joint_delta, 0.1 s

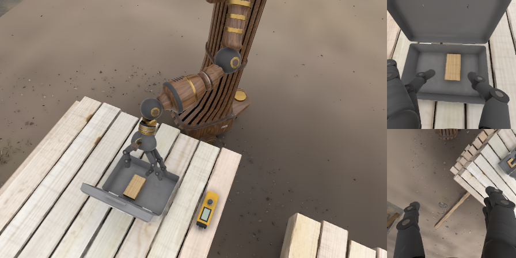R joints 111 -22 6 8 -115 -66, 667 22 1473, 0 0 -100, 0 100 0, 126, tips 0 -75 145, 23 74 147, 0 74 147, -23 74 147. L joints 14 32 68 2 -56 131, 602 625 920, 41 49 -77, 70 -71 -8, 65, tips 0 42 145, 23 -101 131, 0 -41 147, -23 -102 129. Torso joints 927. Camera 651 1061 1853, -28 -47 -84, -92 39 9

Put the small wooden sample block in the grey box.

R501500499500501500500 L411526642500464565501t500501500i500499499m500499500r500500500
